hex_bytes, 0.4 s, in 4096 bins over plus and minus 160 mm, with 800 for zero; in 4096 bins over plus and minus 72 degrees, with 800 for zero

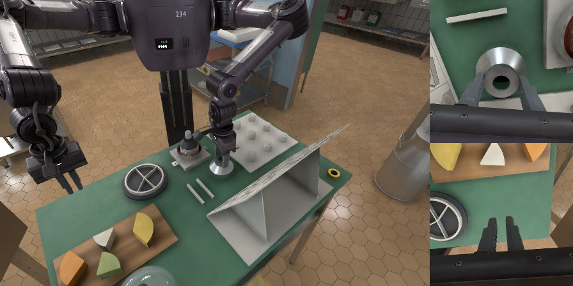R -375 495 381, 0 100 -1, -80 -1 -59, 13. L 23 591 579, 0 100 0, -41 0 91, 50. Base. Camera 1505, 0 67 75, 100 0 0

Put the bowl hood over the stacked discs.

800800800800800800E207FD8086E1800800800AA9800800800
